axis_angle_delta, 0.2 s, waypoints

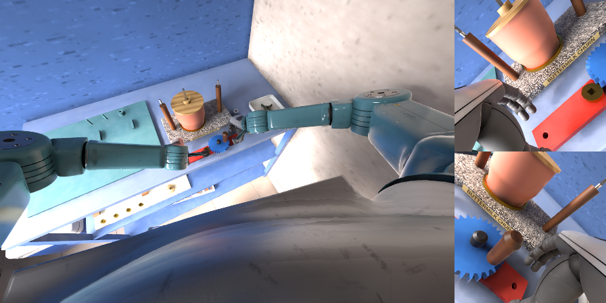R 480 -166 36, 0 0 -100, 98 19 0, 55, tips 15 12 124, 23 82 125, 7 82 125. L 433 74 37, 0 0 -100, -98 -20 0, 55, tips 15 -12 124, 24 -82 125, 6 -81 125. Base. Camera 100 -18 625, 46 -13 -88, -27 -96 0

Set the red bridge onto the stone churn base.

right position: -0.3 0.3 -2.4; rotation: 0.20 0.41 -0.89 0.7; gripper: 4.0; thumb: 0.0 0.8 0.0; index: 0.0 -0.8 0.0; middle: 0.0 -0.7 0.0
left position: -0.2 -0.1 -2.2; rotation: -0.23 0.08 -0.97 0.7; gripper: 3.9; thumb: 0.0 -0.7 0.0; index: 0.0 0.8 0.0; middle: 0.0 0.8 0.0
base: 0.0 0.0 0.0
